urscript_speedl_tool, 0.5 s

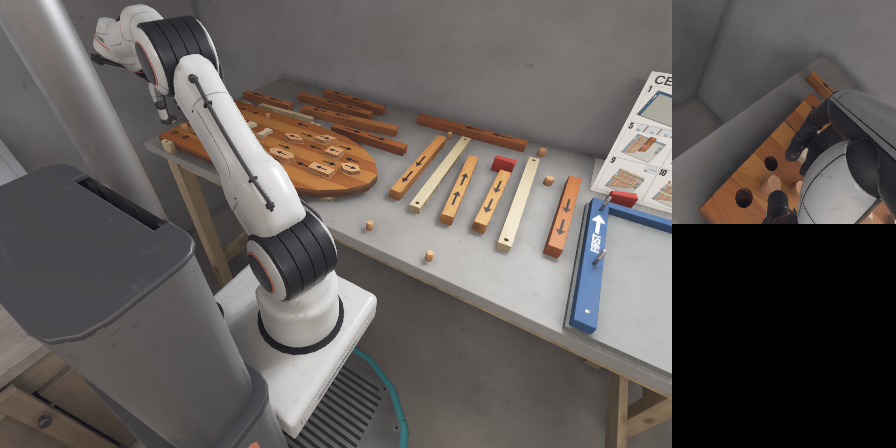R -494 475 995, 0 100 0, 32 0 95, 24, tips 24 35 155, 24 98 156, 9 62 105, -14 57 94, -30 56 85. Base. Camera 1409, -1 69 73, 100 1 0

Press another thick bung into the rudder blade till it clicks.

speedl(in_tool([0.001, 0.000, 0.035, 0.00, 0.00, 0.00]), a=5)
rq_move(226)
set_thumb([0.000, 0.011, -0.001])
set_index([-0.001, -0.010, 0.000])
set_middle([0.000, 0.000, 0.000])
set_ring([0.000, 0.000, 0.000])
set_little([0.000, 0.000, 0.000])
set_base([0.000, 0.000, 0.000])
